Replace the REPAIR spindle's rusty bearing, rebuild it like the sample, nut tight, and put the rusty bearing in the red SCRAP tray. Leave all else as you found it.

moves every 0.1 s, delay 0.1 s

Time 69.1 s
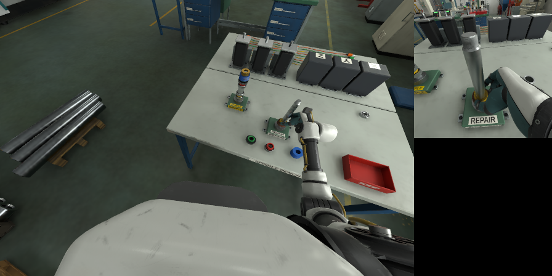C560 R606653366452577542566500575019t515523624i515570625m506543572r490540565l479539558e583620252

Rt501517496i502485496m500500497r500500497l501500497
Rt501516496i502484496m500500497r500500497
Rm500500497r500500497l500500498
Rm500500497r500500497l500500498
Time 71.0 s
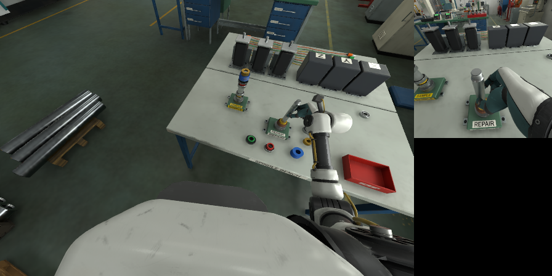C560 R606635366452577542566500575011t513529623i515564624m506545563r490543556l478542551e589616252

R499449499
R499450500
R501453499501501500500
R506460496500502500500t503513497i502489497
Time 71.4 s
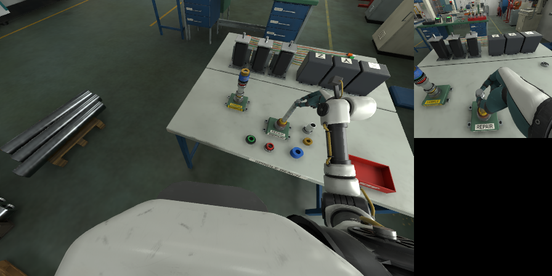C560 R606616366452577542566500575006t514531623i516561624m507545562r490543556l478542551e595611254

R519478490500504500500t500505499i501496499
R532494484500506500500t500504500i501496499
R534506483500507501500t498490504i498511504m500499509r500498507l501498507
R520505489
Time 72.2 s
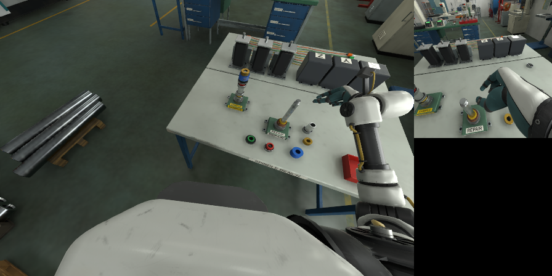C560 R619608361455576547573500569008t515531624i515564626m507544571r490541563l479540557e607601246

R499509498t500484500i500516500m500500502r500500502
R498519497500499500500m500500502
R497528497500498500500r500499501
R497535497500498500500r500499501
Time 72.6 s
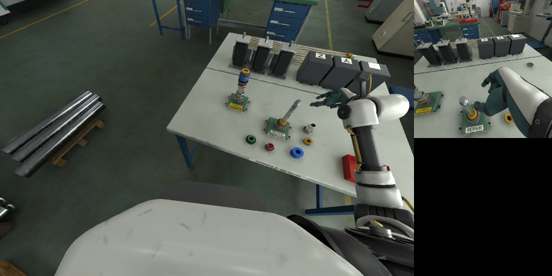C560 R619611360455576547572500569029t515517624i515578626m507544573r490541565l479539559e607602245

R496537498500498500500
R496537497500498499500
R496537497500497499500
R496537497
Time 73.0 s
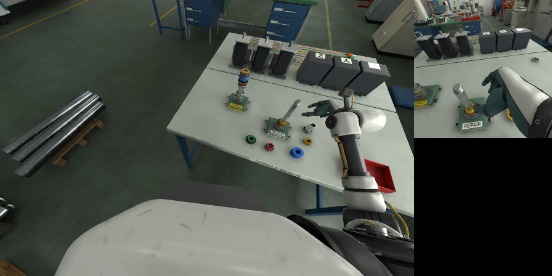C560 R618626360454576545570500571032t515514624i515580626m507544574r490540566l479539559e602607243

R496537497500498500500
R495536498500498500500
R495536499500498500500
R490531504
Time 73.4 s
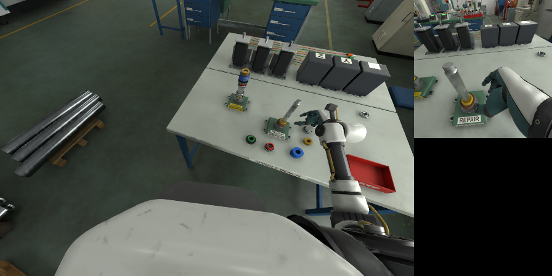C560 R617642358453577543568500574032t515514624i515580626m507544574r490540566l479539559e597612242

R485525509500499500500
R481515514
R479507517
R481501515
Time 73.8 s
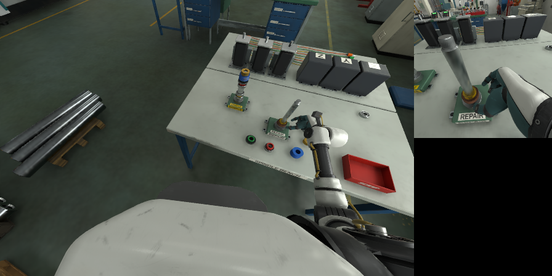C560 R612653362452576543567500575032t515514624i515580626m507544574r490540566l479539559e589617247

R484499513
R491499507
hold
hold
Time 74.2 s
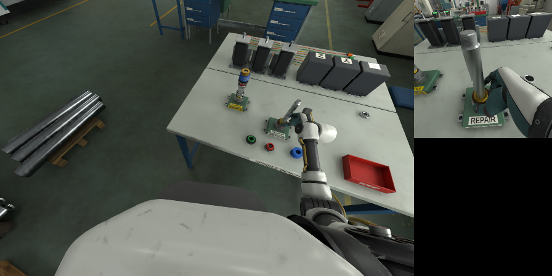C560 R606653367452577543567500575032t515514624i515580626m507544574r490540566l479539559e583620252

R499498499t500503500i500498500
Rt500513500i500488500
hold
Rt500508500
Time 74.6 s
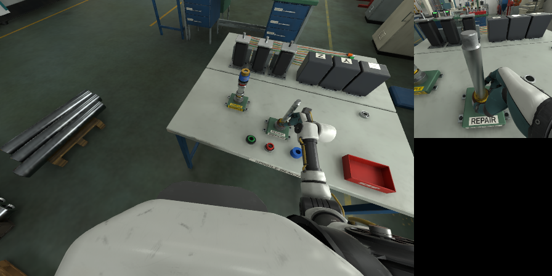C560 R606653367452577543567500575028t515518624i515577626m507544574r490540566l479539559e583620252

Rt500502499i500497499
Rt501509497i501491497m500500497r500500497l500500498
Rt501515496i502485496
Rm500500497r500500497l501500497
Rt501517496i502483496m500500497r500500497
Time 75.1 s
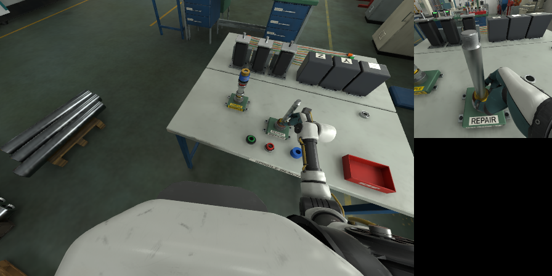C560 R606654367452577543567500575020t515523624i515571625m507544571r490540563l479540557e583620252

Rm500500497r500500497l501501498
Rm500500497l500500498
Rm500500497r500500497l500500498
R499496499
R499493499m500500497r500501497l500501498
R499488499
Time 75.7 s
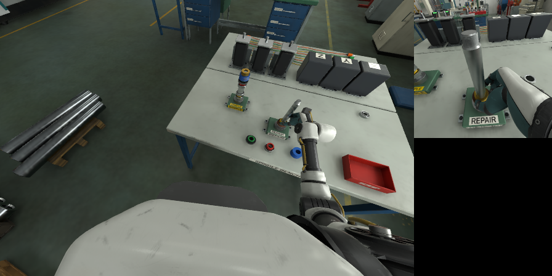C560 R606653367452577543567500574019t515523624i515571626m507544567r490540559l479540554e583620252

R499483499m500500497l500501498
R499483499
R499485499t502517496m500501498r499501499l500501499
R499488500
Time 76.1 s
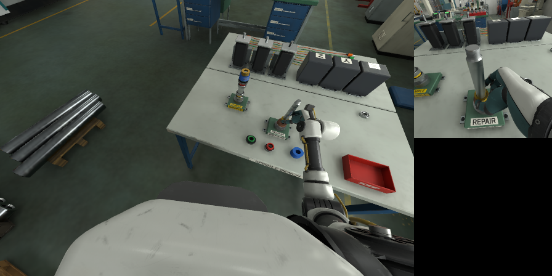C560 R606648367452577543567500575019t515523624i515570625m507544563r490541557l478541552e584619252

R499492500
Rr500502499l500500499
R499498499
hold
hold
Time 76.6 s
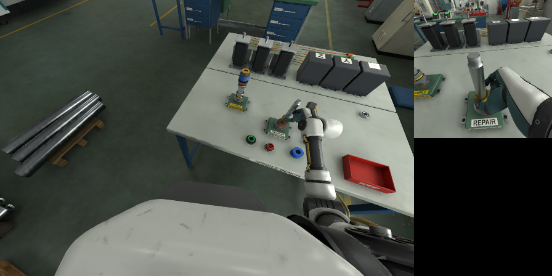C560 R606646367452577543567500575019t515523624i515570625m507545563r490542556l478542551e585619252

R499493499
R499486499
R499473500
R499462500
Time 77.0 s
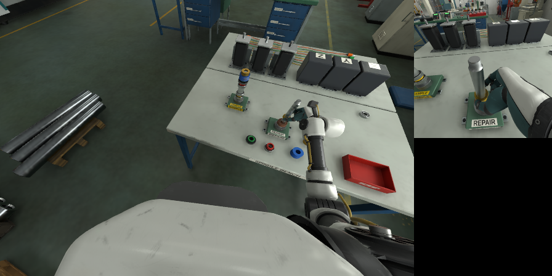C560 R606643367452577543567500575019t515523624i515570625m507545563r490543556l478542551e586618251

R499453500
R499451499
R499450500
R499451500
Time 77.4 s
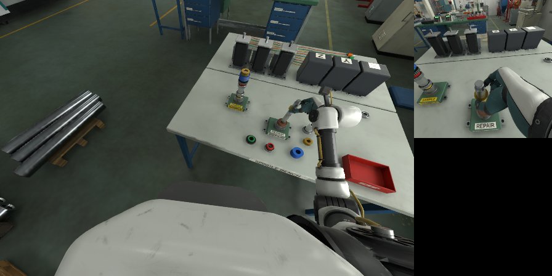C560 R606628367452577543567500574019t515523624i515569625m507545563r490543556l478542551e591615253

R500452499
R502454497
R512466493500502500500
R525482487500505500500
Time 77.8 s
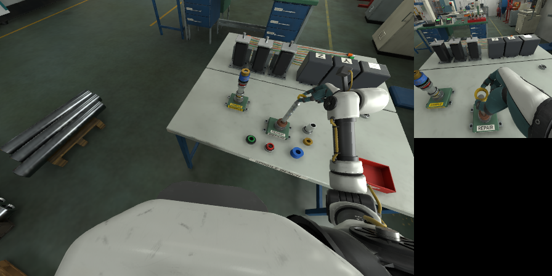C560 R607608366452577543567500574019t515523624i515569625m507545563r490543556l478542551e597609255

R537500481500508500500
R544512478500510500500
R546523477500511500500
R542530478500511500500
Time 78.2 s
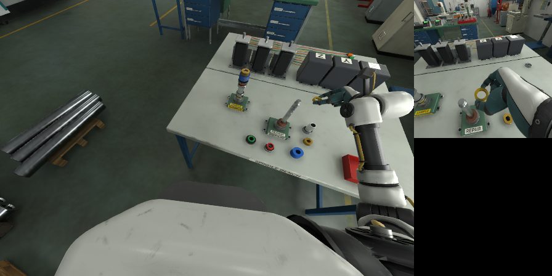C560 R622609359457577548575500566019t515523624i515570625m507545563r490543556l478542551e608600246

R538536480500511499500
R535540483500511499500
R534543483500511500500
R533544483500511500500
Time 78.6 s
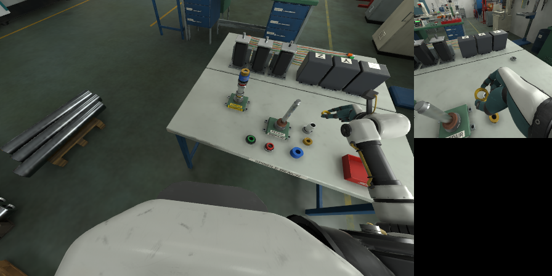C560 R638624352465577554584500554019t515523624i515570625m507545563r490543556l478542551e611597235

R533544483500511500500
R533543483500511499500
R531544484500511499500
R528545486500510500500
